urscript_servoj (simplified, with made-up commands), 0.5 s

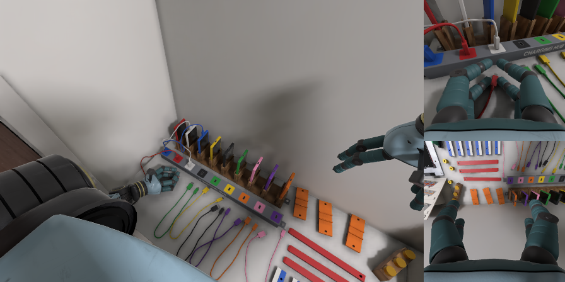R joints 94 36 -80 102 -84 101 157, 453 -110 427, 0 0 -100, 0 100 0, 112, tips 19 -66 131, 19 66 131, -19 66 131, -19 -66 131. L joints -22 22 14 59 140 -47 -41, 370 414 28, 90 -27 -33, -29 -96 0, 6, tips 19 11 131, 19 -11 131, -19 -12 132, -19 13 132. Torso joints 878. Base. Camera 115 44 773, 52 36 -78, 57 -82 0
right: servoj([1.6405, 0.6212, -1.4041, 1.7745, -1.4728, 1.7629, 2.7384])
right: rq_move(0)
right: set_thumb([0.019, -0.066, 0.131])
right: set_index([0.019, 0.066, 0.131])
right: set_middle([-0.019, 0.066, 0.131])
right: set_ring([-0.019, -0.066, 0.131])
left: servoj([-0.3790, 0.3921, 0.2507, 1.0249, 2.4476, -0.8250, -0.7119])
left: rq_move(242)
left: set_thumb([0.019, 0.011, 0.131])
left: set_index([0.019, -0.011, 0.131])
left: set_middle([-0.019, -0.012, 0.132])
left: set_ring([-0.019, 0.013, 0.132])
set_torso([0.878])
set_base([0.000, 0.000, 0.0000])

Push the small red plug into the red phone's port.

left: servoj([-0.3627, 0.3489, 0.2758, 1.0329, 2.4591, -0.7786, -0.7287])
left: set_middle([-0.019, -0.005, 0.129])
left: set_ring([-0.019, 0.005, 0.129])
